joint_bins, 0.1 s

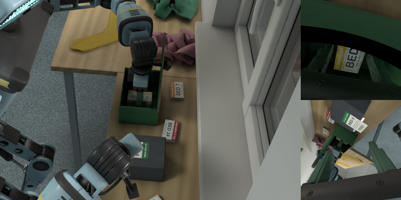R joints 85 63 -30 114 111 -84 97, 465 -246 236, 11 67 -73, -72 -45 -53, 64. L joints 115 36 -92 106 83 -86 69, 490 145 45, 0 0 -100, -2 -100 0, 62. Torso joints 342. Base. Camera 499 -869 1070, 2 70 -72, 100 4 6

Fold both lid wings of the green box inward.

131 122 125 125 126 128 135 149 132 133 130 133 132 130 118 143 128 128 128 128
